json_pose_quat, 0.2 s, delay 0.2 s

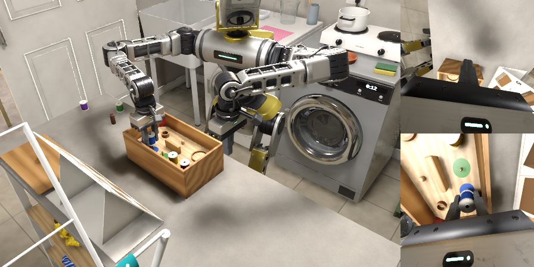R 454 -117 111, 0 0 -100, 98 -21 0, 29. L 473 197 202, 0 0 -100, 98 -20 0, 0. Base. Camera 1171 576 852, -67 -45 -59, -53 85 -5
{"right": {"position": [0.454, -0.117, 0.111], "rotation": [0.001, 0.777, 0.630, 0.000], "gripper": 0.029}, "left": {"position": [0.473, 0.197, 0.202], "rotation": [0.002, 0.775, 0.632, 0.001], "gripper": 0.000}, "base": [0.000, 0.000, 0.000]}

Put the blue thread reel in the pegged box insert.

{"right": {"position": [0.454, -0.117, 0.099], "gripper": 0.023}}
